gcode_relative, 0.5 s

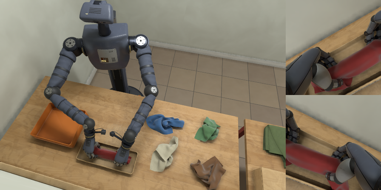R 678 -94 30, 8 21 -97, 94 -35 0, 39, tips 14 16 125, 21 69 126, 4 72 127, -13 63 121, -28 63 109. L 724 41 30, -7 -22 -97, -94 35 -1, 39, tips 17 -10 124, 21 -63 125, 4 -64 127, -13 -63 123, -28 -59 110. Base. Camera 1003 202 1219, -53 2 -85, 5 100 -1

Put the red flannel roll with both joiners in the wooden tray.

T1 G91 G1 X-3.0 Y0.5 Z-5.9 A0.0 B0.0 C0.0 S24.1
T2 G91 G1 X-2.9 Y0.6 Z-6.2 A0.0 B0.0 C0.0 S23.8
